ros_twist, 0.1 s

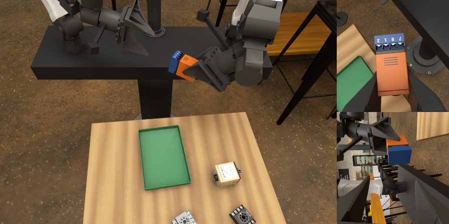R 240 -16 222, 16 95 -26, -8 -25 -96, 75. L 293 101 181, -17 -59 -79, -88 45 -15, 39. Camera 787 14 658, -58 4 -81, 3 100 3

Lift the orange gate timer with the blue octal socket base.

right_twist: {linear: {x: 0.032, y: 0.021, z: -0.037}, angular: {x: -0.05, y: 0.01, z: -0.06}}
right_gripper: {position: 0.075}
left_twist: {linear: {x: -0.038, y: -0.021, z: 0.017}, angular: {x: -0.18, y: 0.52, z: 0.28}}
left_gripper: {position: 0.029}
